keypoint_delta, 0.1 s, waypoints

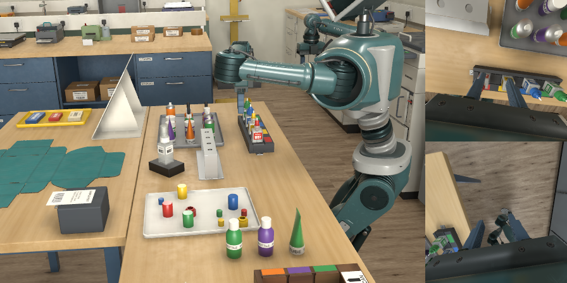R 409 459 2023, 0 100 0, 99 0 15, 52. L 88 502 1635, 0 100 1, 1 -1 100, 45. Base. Camera 650, -1 36 93, 100 2 0

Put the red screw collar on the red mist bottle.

R499500499501500502501500501 L470510400452500479548500521 B500500500
